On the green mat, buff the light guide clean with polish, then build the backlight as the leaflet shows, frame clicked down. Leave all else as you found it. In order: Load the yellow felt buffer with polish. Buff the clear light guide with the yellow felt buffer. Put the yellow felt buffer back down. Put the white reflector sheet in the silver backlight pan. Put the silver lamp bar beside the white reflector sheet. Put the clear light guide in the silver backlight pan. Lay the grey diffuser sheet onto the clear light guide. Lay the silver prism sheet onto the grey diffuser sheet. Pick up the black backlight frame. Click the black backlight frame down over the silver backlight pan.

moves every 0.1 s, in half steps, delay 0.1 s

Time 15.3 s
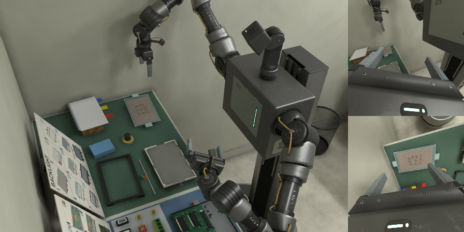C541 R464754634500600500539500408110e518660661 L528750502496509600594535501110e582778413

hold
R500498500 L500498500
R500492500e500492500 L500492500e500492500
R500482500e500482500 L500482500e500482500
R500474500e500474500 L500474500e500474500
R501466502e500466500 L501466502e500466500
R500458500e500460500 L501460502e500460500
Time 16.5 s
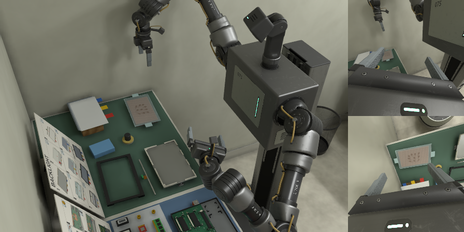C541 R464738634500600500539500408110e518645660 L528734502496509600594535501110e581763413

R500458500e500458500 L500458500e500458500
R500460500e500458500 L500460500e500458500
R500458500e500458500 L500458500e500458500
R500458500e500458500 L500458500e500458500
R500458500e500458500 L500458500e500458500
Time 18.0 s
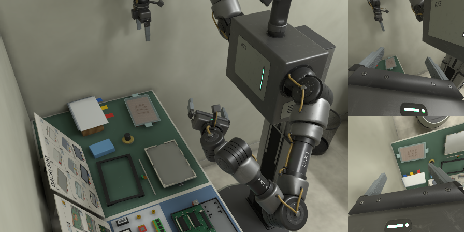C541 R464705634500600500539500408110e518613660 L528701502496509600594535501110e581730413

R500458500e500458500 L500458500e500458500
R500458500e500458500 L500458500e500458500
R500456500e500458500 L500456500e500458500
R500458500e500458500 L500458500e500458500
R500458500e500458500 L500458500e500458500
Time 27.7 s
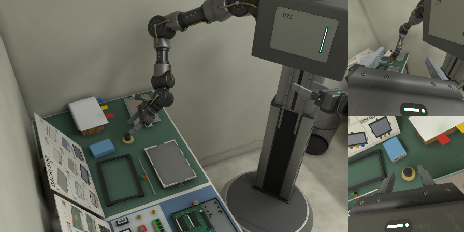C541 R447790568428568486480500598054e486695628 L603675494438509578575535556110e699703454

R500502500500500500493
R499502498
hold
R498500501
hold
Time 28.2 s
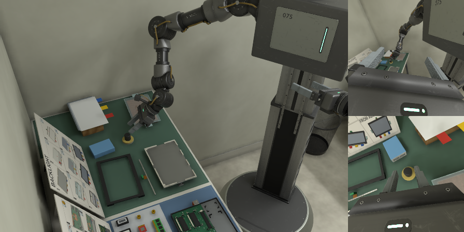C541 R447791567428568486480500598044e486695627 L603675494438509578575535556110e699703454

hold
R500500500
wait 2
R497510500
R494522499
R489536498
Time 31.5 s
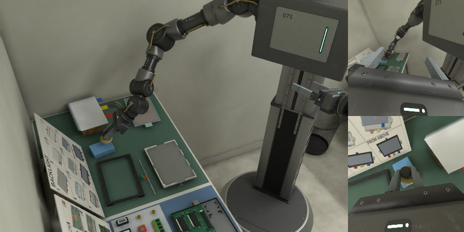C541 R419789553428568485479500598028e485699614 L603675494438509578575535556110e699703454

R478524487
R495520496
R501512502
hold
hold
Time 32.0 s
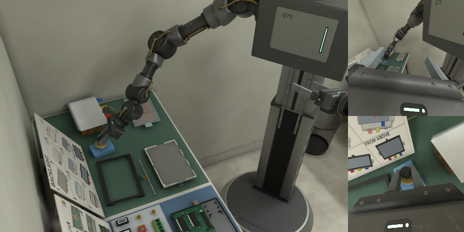C541 R415794550429568484478500598028e486704606 L603675494438509578575535556110e699703454

hold
R501510502
R504518502
R504520502
R497514500
R484506489
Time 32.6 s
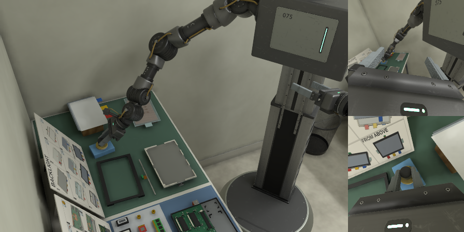C541 R415797551429568484478500598028e488706605 L603675494438509578575535556110e699703454

R475506484
R491506494
R518506511
R537506523499498498500
R541506525
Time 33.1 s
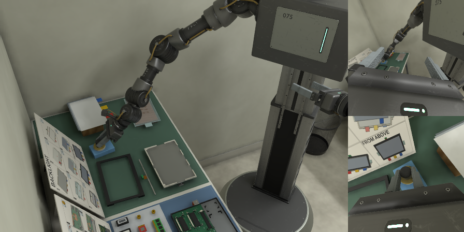C541 R413797550428568484479500598028e488706603 L603676494438509578575535556110e699703454

R514506509
R482506489
R460506477
R463506477
R491506494
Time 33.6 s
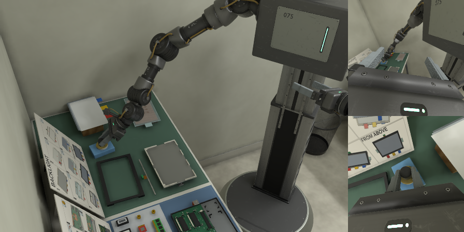C541 R414797550429568484478500598028e488706603 L603675495438509578575535556110e699703454

R521506512
R538506524
R538506524
R512506509
R486506491
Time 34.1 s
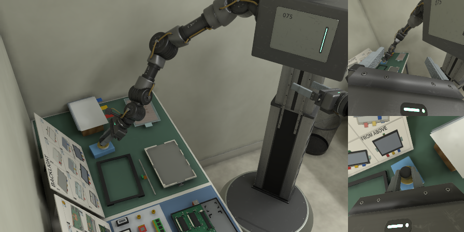C541 R418797552428567483478500598028e488705607 L603675495438509578575535556110e699703454

R479506488
R488506491
hold
hold
hold
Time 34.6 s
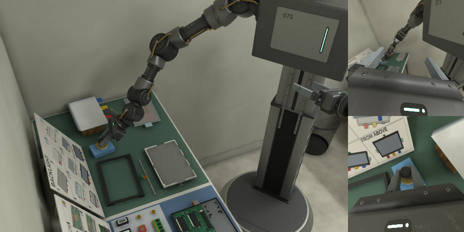C541 R415797551428568484478500598028e488706605 L603675494438509578575535556110e699703454

R499494498
R501482502
R511466522500502500500
R529456548500504500500
R545458574500506500500
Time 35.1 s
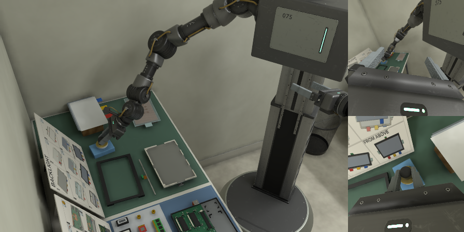C541 R416794552429568484478500598028e486703609 L602675494438509578575535556110e699703454

R554466589500508500500
R560476597500510500500e492448573
R561484599500510500500
R560492600500510500500
R561494602500512500500
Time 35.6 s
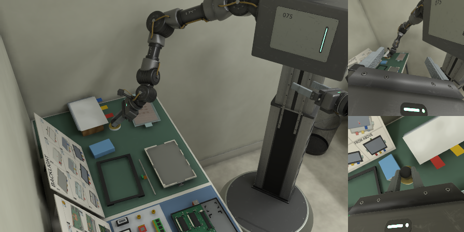C541 R430786574428568489485500599028e484689629 L603675495438509578575535556110e699703454

R564498602500512500500
R563504601500510500500
R561512599500510500500
R560516597501510502500
R554520589501508502500
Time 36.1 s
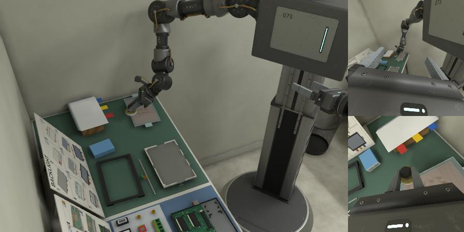C541 R447786600427569496495501600028e486682641 L603675495438509578575535556110e699703454

R547524580500508500500
R538526564500506500500
R529526546501504502500
R518524524
R505518506500502500500
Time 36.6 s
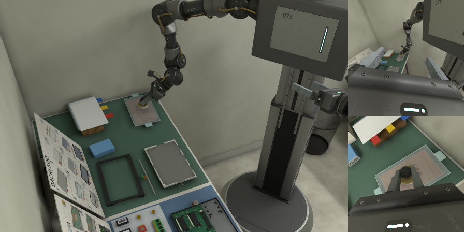C541 R459792619427568501501500600028e490686645 L603675495438509578575535556110e699703454

R500512500
hold
hold
hold
R501510502
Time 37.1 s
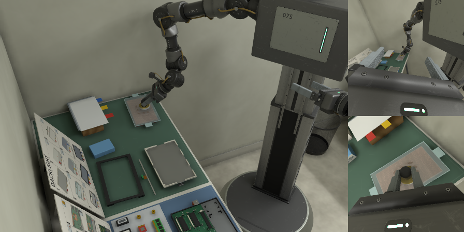C541 R459795620427568501502500600028e491688645 L603675494438509578575535556110e699703454

R503520500
R502520499
R498514504
R489508526
R475508544
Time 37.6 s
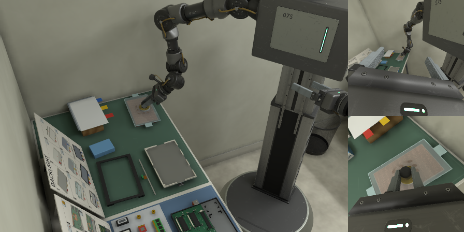C541 R459798620427568501502501600028e492691644 L603675494438509578575535556110e699703454

R457508529
R450508497
R469508466
R498508444
R520508433
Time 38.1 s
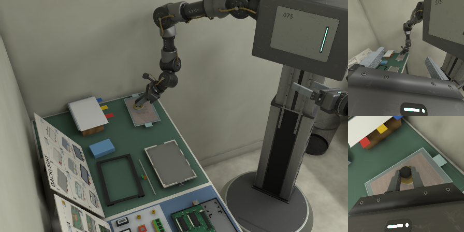C541 R451798621426568502502500600028e491688644 L603675495438509578575535556110e699703454

R532508439e499520478
R544508469
R548508504
R529508536
R502508556
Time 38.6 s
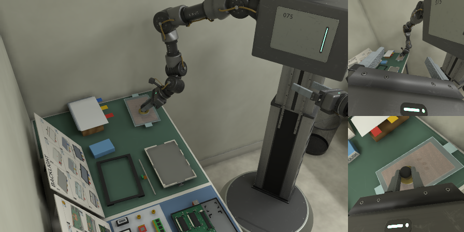C541 R460798613426568501502500600028e491692641 L603675494438509578575535556110e699703454

R482508566
R471508562
R460508533
R453508497
R471508464
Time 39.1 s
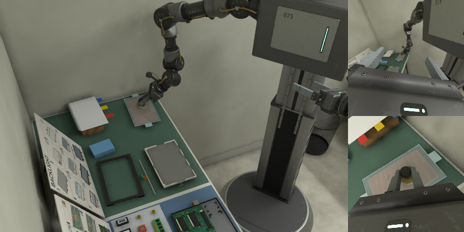C541 R454798625427568501502500600028e491688644 L603675494438509578575535556110e699703454

R497508442
R518508434
R530508440
R544508469
R550508503
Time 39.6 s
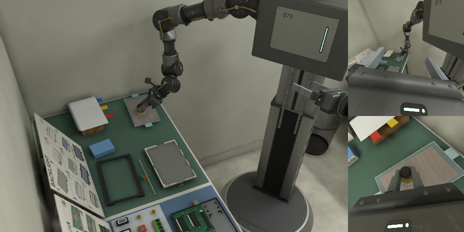C541 R454798613426568502503500600028e490691641 L603675494438509578575535556110e699703454

R530508537
R500508557
R482508566
R471508562
R458508531
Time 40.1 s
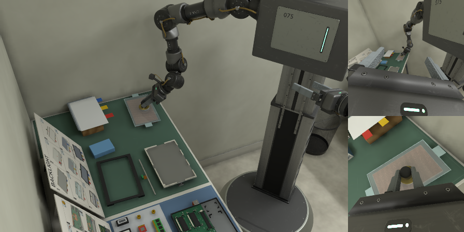C541 R458798623426568501502500600028e491690644 L603675494438509578575535556110e699703454

R450508497
R471508464
R498508444
R519508436
R532508439
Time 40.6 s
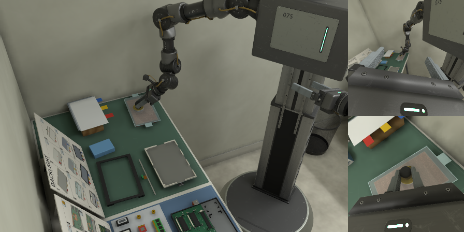C541 R452798618426568502502500600028e490689643 L603675495438509578575535556110e699703454

R543508468
R550508503
R529508536
R504508552
R494508542
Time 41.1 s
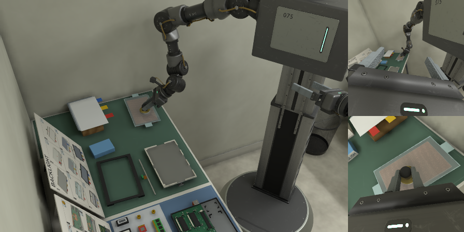C541 R460798616426568501502500600028e491692642 L603675494438509578575535556110e699703454

hold
R499508506
hold
hold
R500496503
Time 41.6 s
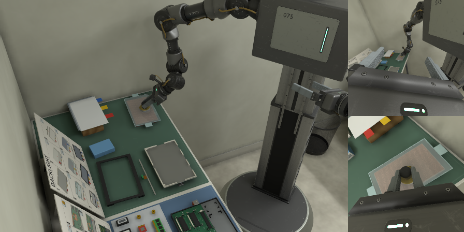C541 R460798620426568501502500600028e491691644 L603675494438509578575535556110e699703454

R497484500
R489464478500498500500
R486456451500494500500
R479460421500492500500
R473474400500490500500
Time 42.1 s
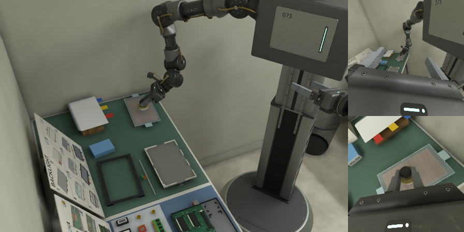C541 R457791614427568500500500600028e489686644 L602675495438509578575535556110e699703454

R468492390500488500500e485508466
R466508391500486500500
R466520391499486498500
R470528396499488498500
R474532402500490500500
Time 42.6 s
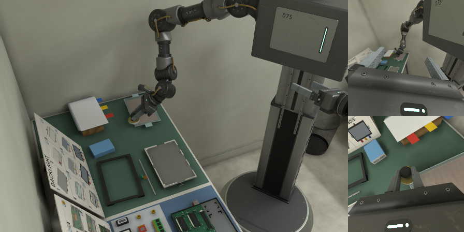C541 R448792585428568491488500599028e486689635 L602675494438509578575535556110e699703454

R479534416500490500500
R484534435500492500500
R487534452500494500500
R492528476500496500500
R497520492
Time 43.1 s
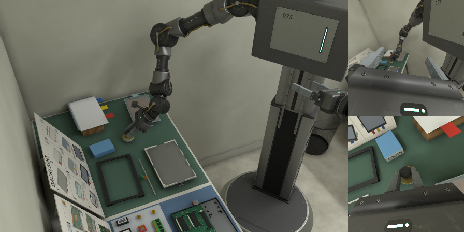C541 R443801567428568486481500598028e488702623 L603675494438509578575535556110e699703454

R501514502
R503510500500500500512
R503506500
hold
hold
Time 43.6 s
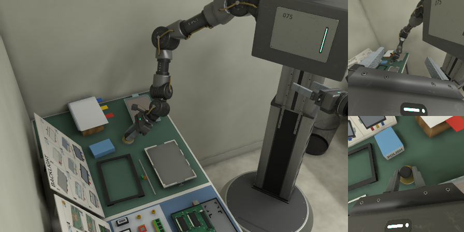C541 R443804567428568486481500598040e490704621 L603675494438509578575535556110e699703454

hold
hold
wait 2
R500492500
R501482502
R502462506500498500500
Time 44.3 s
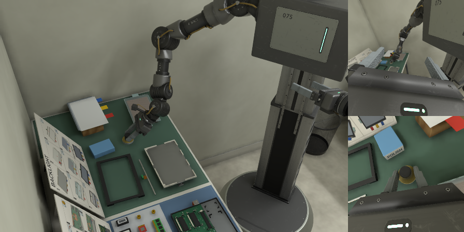C541 R443804567428568486481500598040e489704621 L603675494438509578575535556110e699703454

R500442513499496498500
R490420527500492497500
R481408542501490494503
R467414557501486492500
R456430565503482490505
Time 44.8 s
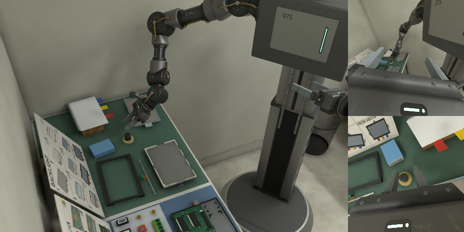C541 R442787572430570483476500597040e484689631 L603675494438509578575535556110e699703454

R447454572504480489500
R445476573503482490500
R450496567504484492500
R457510557502486493500
R465522541504488495500
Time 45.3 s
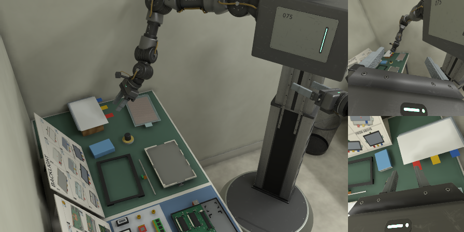C541 R429777590440576475461500592045e483670641 L603675495438509578575535556110e699703454

R475526526502492496500
R484522512
R494516502
R499508498
hold
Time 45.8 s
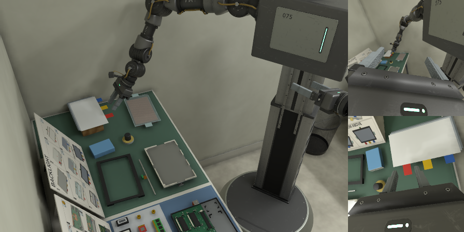C541 R423782596444578472455501590045e483673641 L603675494438509578575535556110e699703454

hold
hold
R499510498
R495522496
R491536494
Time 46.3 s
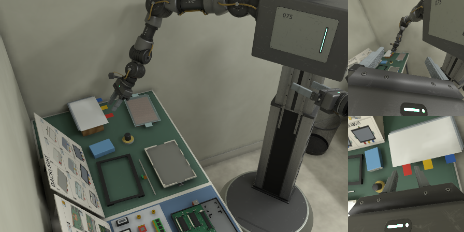C541 R423784596444578472456500590045e483674640 L603675494438509578575535556110e699703454

R486546495
R488546494
R491538494
R494526495501500502500
R496514498
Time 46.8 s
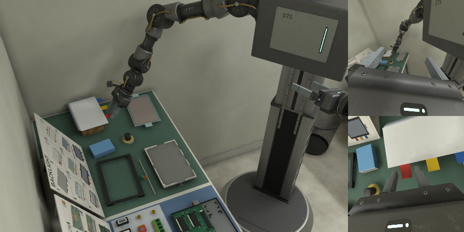C541 R420794595444578472456500590045e485685636 L603675494438509578575535556110e699703454

hold
R500502500
R500502500500500500460
R500500500500500500460
R500498500500500500460
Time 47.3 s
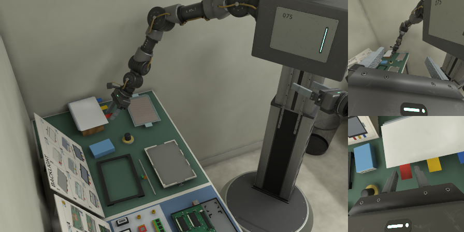C541 R420796595443578472456500590045e485687634 L603675494438509578575535556110e699703454

R500498500500500500460
R500500500500500500472
hold
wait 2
R503490498
R510480493
